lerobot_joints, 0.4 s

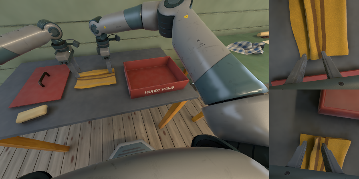R joints 107 1 -112 70 -66 77 -29, 666 64 43, 0 0 -100, -100 -3 0, 44. L joints 93 43 -87 91 92 -95 -40, 659 281 44, 0 0 -100, -100 -3 0, 44. Torso joints 541. Base. Camera 130 -12 459, 60 -12 -79, -18 -98 0
{"right_j1.pos": 107.1, "right_j2.pos": 1.1, "right_j3.pos": -112.0, "right_j4.pos": 70.1, "right_j5.pos": -66.0, "right_j6.pos": 76.5, "right_j7.pos": -28.9, "right_grip.pos": 35, "left_j1.pos": 92.9, "left_j2.pos": 42.7, "left_j3.pos": -86.8, "left_j4.pos": 90.6, "left_j5.pos": 91.9, "left_j6.pos": -95.2, "left_j7.pos": -40.2, "left_grip.pos": 35, "t1.pos": 540.7, "forward.pos": 0.0, "left.pos": 0.0, "turn_left.pos": 0.0}

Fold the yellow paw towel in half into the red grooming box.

{"right_j1.pos": 114.1, "right_j2.pos": 4.1, "right_j3.pos": -111.4, "right_j4.pos": 85.5, "right_j5.pos": -68.9, "right_j6.pos": 72.4, "right_j7.pos": -17.0, "right_grip.pos": 28, "left_j1.pos": 95.7, "left_j2.pos": 48.4, "left_j3.pos": -84.4, "left_j4.pos": 105.1, "left_j5.pos": 91.6, "left_j6.pos": -95.7, "left_j7.pos": -31.7, "left_grip.pos": 28, "t1.pos": 540.5, "forward.pos": 0.1, "left.pos": 0.2, "turn_left.pos": 0.0}
